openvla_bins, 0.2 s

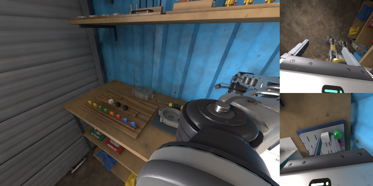R 511 105 619, 0 85 53, 54 -45 71, 33. L -413 227 -77, 0 85 53, 53 -45 72, 110. Base. Head -58 32. Camera 506, 0 -85 -53

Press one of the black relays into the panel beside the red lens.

117 105 134 128 128 128 90 128 128 128 128 128 128 255 128 128 128 128 128
